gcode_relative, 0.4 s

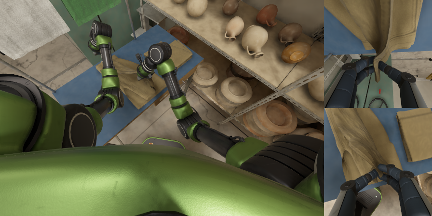R 488 171 962, 35 19 -92, 68 -72 11, 0, tips 0 -6 142, 12 8 145, -12 7 145. L 656 503 918, 41 22 -88, -60 79 -8, 0, tips 0 6 142, 12 -8 145, -12 -7 144. Base. Camera 89 11 1549, 35 6 -94, 16 -99 0

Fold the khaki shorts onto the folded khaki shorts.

T1 G91 G1 X-41.6 Y27.6 Z40.5 A5.1 B1.4 C0.0 S0.0
T2 G91 G1 X-28.4 Y23.4 Z23.6 A0.5 B-0.5 C-1.9 S0.0
